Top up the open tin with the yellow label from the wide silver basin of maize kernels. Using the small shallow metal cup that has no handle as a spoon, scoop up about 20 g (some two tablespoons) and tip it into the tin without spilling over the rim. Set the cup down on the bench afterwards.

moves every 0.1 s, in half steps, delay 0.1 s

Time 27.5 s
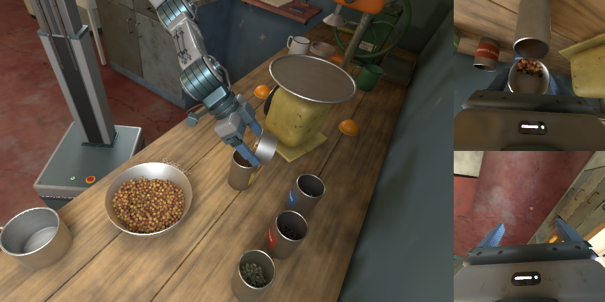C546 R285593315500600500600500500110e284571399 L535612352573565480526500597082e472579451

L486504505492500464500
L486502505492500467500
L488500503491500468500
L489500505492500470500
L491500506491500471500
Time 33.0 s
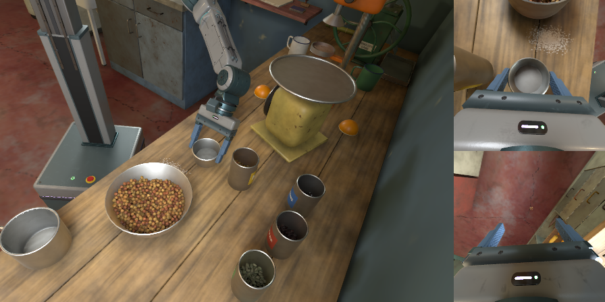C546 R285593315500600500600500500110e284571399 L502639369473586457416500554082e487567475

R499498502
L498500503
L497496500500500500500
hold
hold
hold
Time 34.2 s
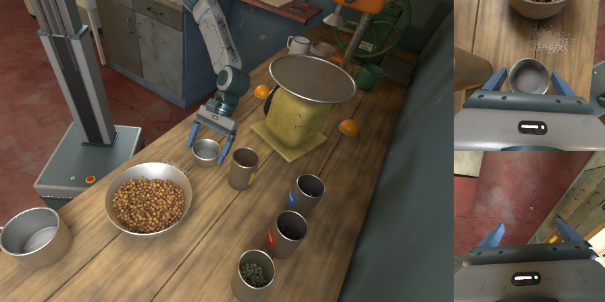C546 R285593315500600500600500500110e284571399 L502639369473586457416500554102e487567475

hold
L500494503
L501488506
L501478508501500498500
L503458512
L507436518
L512416521
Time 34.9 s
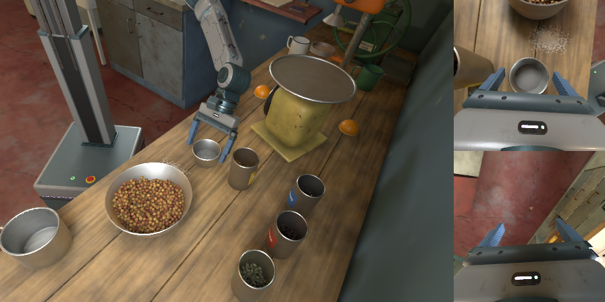C546 R285593315500600500600500500110e284571399 L502635370473587458416500554102e491562478

L512404524
L513396527
L511396525
L509408522
L505430516
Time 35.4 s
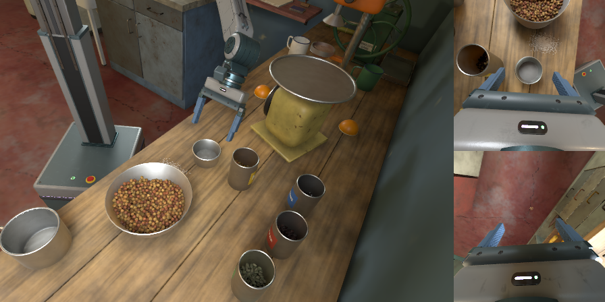C546 R285593315500600500600500500110e284571399 L506616375474587458416501554102e503536482

L500456510
hold
hold
hold
hold
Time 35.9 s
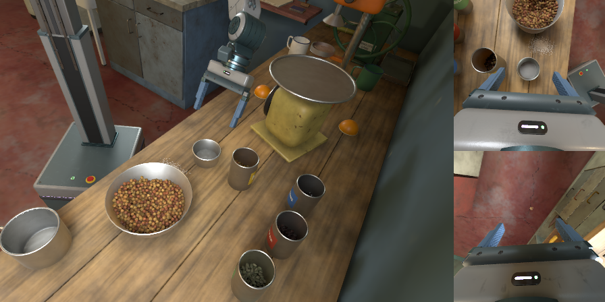C546 R285593315500600500600500500110e284571399 L506609376473587458416500554102e506524481

hold
hold
L500494507
hold
hold
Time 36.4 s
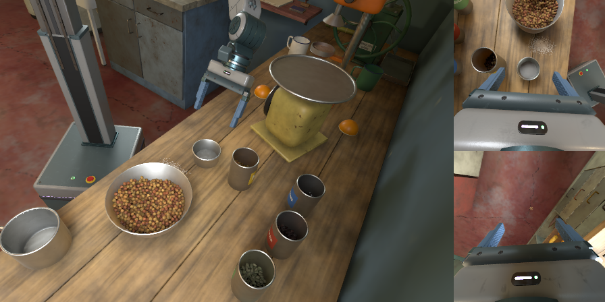C546 R285593315500600500600500500110e284571399 L506609376473587458416500554102e506523481

L498496506
hold
hold
hold
hold
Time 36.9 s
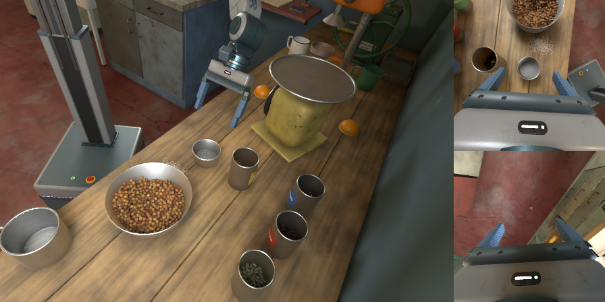C546 R285593315500600500600500500110e284571399 L507610376473587458416500554102e506523481

hold
hold
hold
hold
hold
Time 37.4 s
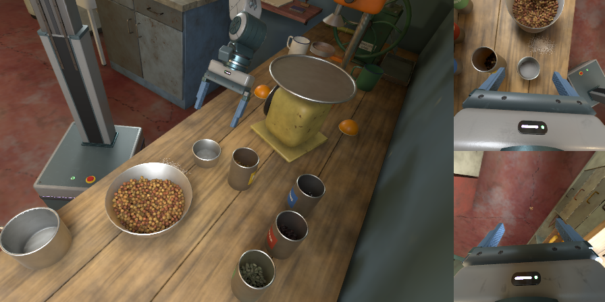C546 R285593315500600500600500500110e284571399 L507610376473587458416500554102e506523481

done
